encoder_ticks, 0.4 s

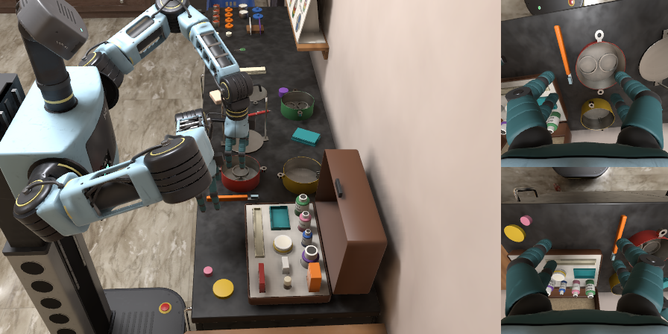R joints 116 10 -112 115 100 -66 9, 352 25 145, 13 0 -99, 0 100 0, 90, tips 18 -54 131, 19 52 131, -19 53 131, -19 -53 131. L joints 120 46 -126 115 -76 70 142, 427 179 144, 0 0 -100, 14 99 0, 83, tips 19 50 131, 19 -50 131, -19 -50 131, -19 50 131. Torso joints 710. Base. Camera 421 -832 1013, 3 74 -68, 100 -4 0
3369,2158,777,3353,3182,1297,2155,90,18,-54,131,19,52,131,-19,53,131,-19,-53,131,3418,2568,614,3360,1183,2841,3669,83,19,50,131,19,-50,131,-19,-50,131,-19,50,131,710,0,0,2048

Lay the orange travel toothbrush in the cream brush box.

3368,2156,777,3350,3183,1296,2154,91,18,-54,131,19,54,131,-19,53,131,-19,-53,131,3418,2569,613,3359,1183,2841,3666,84,19,50,131,19,-50,131,-19,-50,131,-19,50,131,710,3,61,2049
